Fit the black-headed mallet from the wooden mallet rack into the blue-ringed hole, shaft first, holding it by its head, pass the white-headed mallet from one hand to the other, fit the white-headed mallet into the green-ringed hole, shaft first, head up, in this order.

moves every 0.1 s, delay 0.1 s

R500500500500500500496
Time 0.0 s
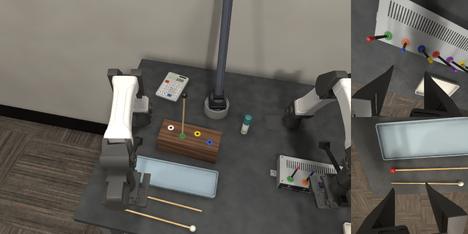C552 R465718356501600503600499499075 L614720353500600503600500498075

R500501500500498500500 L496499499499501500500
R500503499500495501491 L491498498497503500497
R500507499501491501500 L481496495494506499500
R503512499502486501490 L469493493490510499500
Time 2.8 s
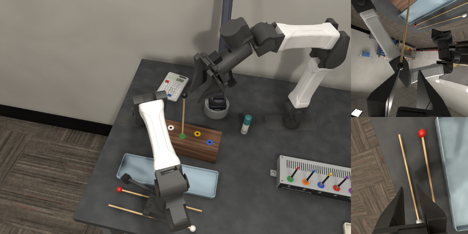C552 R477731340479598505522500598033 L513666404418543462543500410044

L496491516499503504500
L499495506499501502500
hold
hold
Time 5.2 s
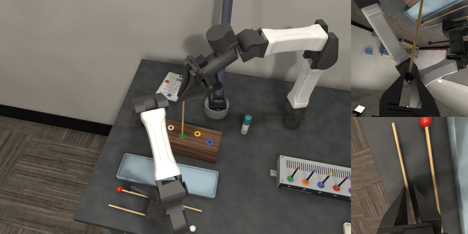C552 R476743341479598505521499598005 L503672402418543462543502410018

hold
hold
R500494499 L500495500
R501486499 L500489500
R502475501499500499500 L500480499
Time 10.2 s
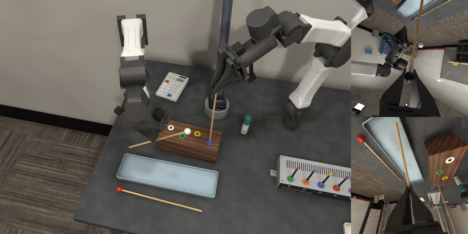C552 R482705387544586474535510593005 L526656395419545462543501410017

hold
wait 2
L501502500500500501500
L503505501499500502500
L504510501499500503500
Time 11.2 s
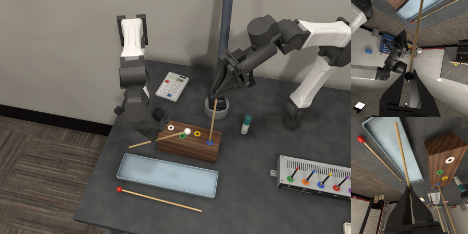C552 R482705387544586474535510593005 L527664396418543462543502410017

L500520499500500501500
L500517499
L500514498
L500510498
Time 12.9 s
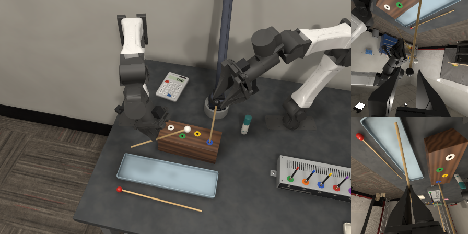C552 R483702387548582469540512591005 L534668398418543462543502410042

R509481499490507486500 L500470503499497504500
R510479500489507485500 L482469496499495505500
R510477501489507485500 L468469492500493506500
R511475502489506485500 L456467490500492507500
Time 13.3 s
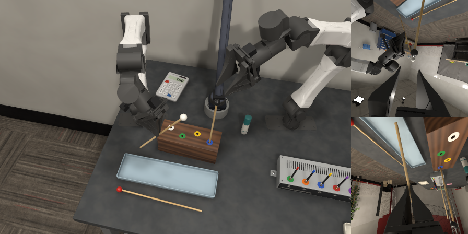C552 R487694386559566453551515585005 L528656398418537456549505413042

R511475504489504484500 L453469491500492507500
R511474506489503485500 L454469492500492508500
R510475507490502486500 L459472494501493508500
R508480506492501489500 L470480497501495507500
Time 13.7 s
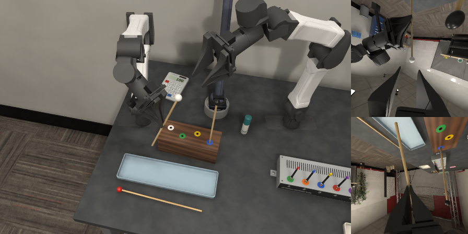C552 R491683388567545441558516580005 L511643394420528447557511419042

R504487504494500493500 L481488498500497504500
R502493503 L490496499
R501497501 L495498500500500501500
hold
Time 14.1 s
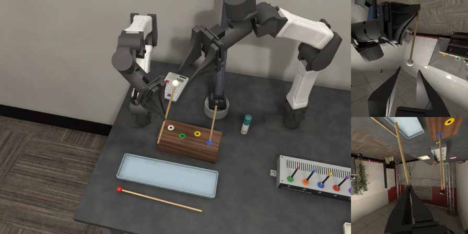C552 R492680390570538439559517579005 L506640393420525445559513420042

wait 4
L492504497
L484508493
L478510490
L479509486
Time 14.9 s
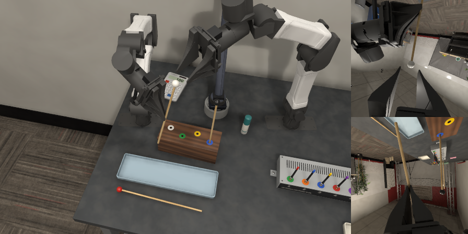C552 R492680390570538439559517579005 L502642392420525445559513420042

L484505486
L488502490
L493500495
hold
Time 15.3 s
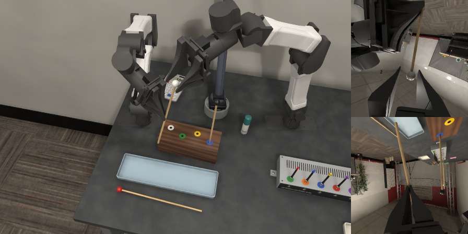C552 R492680390569538439560517579005 L496645388420525445559513420042

hold
L499500498499500500460
L498500498499500500460
L498500499500500500467
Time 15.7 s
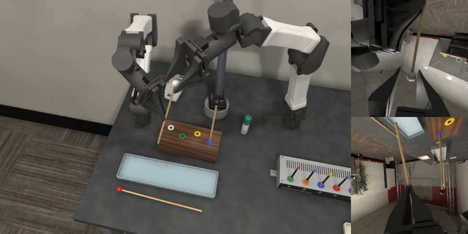C552 R492680390570538439559517579005 L496644387420525445559513420022

hold
hold
hold
R501500500500500499510
R501500500500500499505
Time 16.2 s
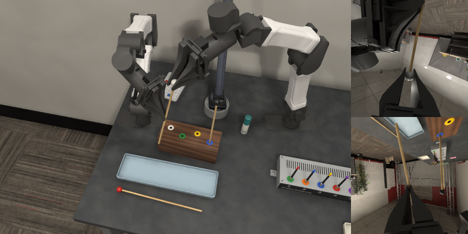C552 R492680390570538439559517579005 L496644387421525445559513420018

hold
hold
R499499501500500500517
R497498503
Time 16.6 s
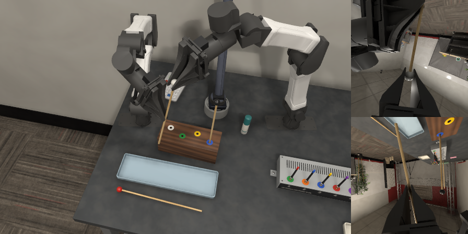C552 R492680390570538439560517578010 L496644387421525445559513420018

R493497507500500500517 L499500501
R487495511500499501500 L501500504501501499500
R484495513501499502500 L506501511501501497500
R484499511501500503500 L514500523501501494500
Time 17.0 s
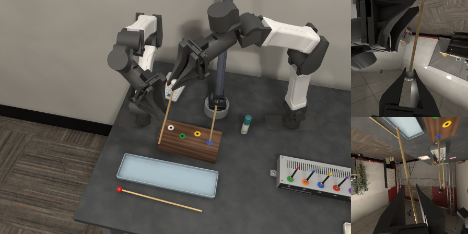C552 R488679393569539439560517578031 L497645388421526445559512420018

R483511509501500506507 L519500531500501492500
R480525506502501511500 L523500532500501491500
R478536504504501515505 L520503524500500494500
R476542505505501517500 L514507514500500497500
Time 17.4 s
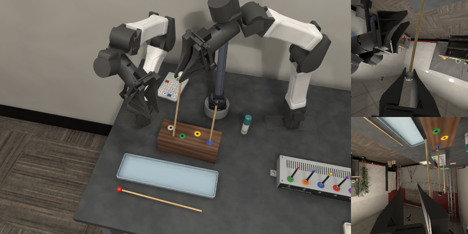C552 R481685395563548439559522578043 L504647399423536447559505419018

R478538505505500515500 L508509506
R484527505504500511500 L504509502
R491515503502500507500 L502505501
R496507502 L501502501
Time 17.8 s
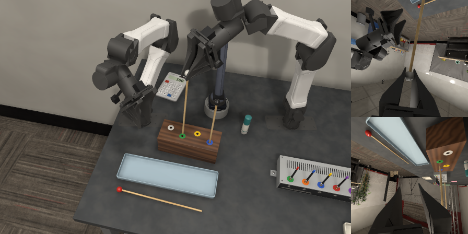C552 R474698397554562443554527580043 L506651401424537447559504419018

R498503500500500501503 L501499500
hold
hold
hold
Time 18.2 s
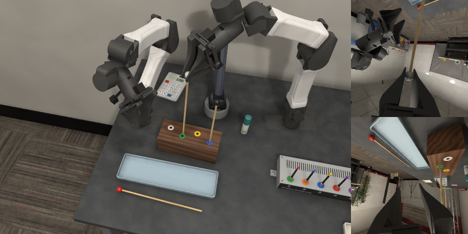C552 R473699397553562442553528580046 L506651401424537447559504419018

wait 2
L499499500500499500500
L497501500
L496502499
L496503499500500500500
hold
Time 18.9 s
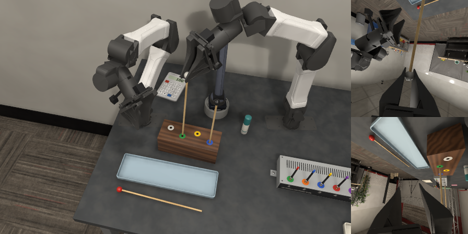C552 R473699397553562442553528580046 L506652401425538446559504420018

L497503501
hold
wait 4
L496505500501500499500
L495508500501500498500
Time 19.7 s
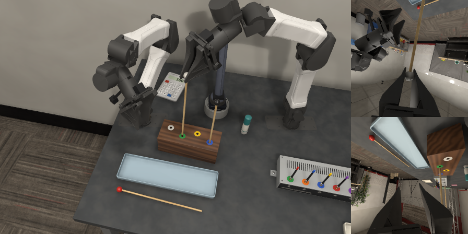C552 R473699397553562442553528580046 L505652401425538446559504420018

L494508500
L495507498500500498500
L496506500
L495508500501500498500
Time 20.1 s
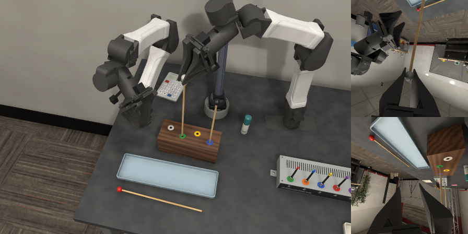C552 R473699397553562442553528580046 L504654401425539446559503419018

L496508499
hold
hold
hold
hold
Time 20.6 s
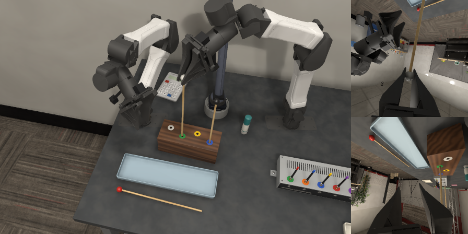C552 R473699397553562442553528580046 L503654401425539446559503420018

hold
hold
L499503501500500499500
L500499501500500500500
L502497500
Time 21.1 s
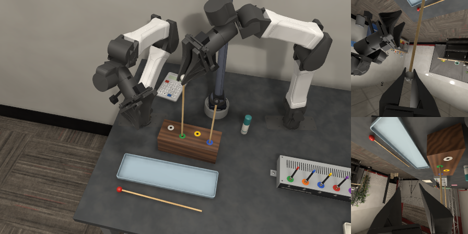C552 R473699397553562443553528580046 L503654401425539446559503420018

L503495501500500501500
L502496500
L500498499500499501500
L499500501
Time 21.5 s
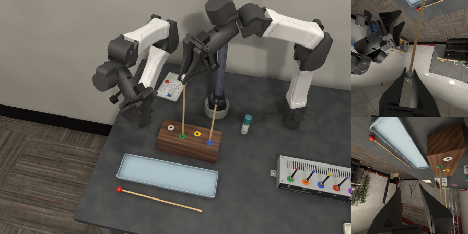C552 R473699397553562442553528580046 L504653401425539446559503420018

L499500499
hold
hold
hold
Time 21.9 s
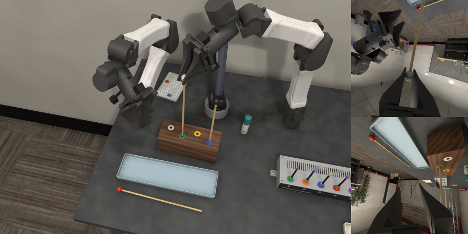C552 R473699397553562442553528580046 L504654401426539446560503420018

L500500500500500500500
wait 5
L498502500
L497504500500500499500
L496505499
L495506499500500498500
hold
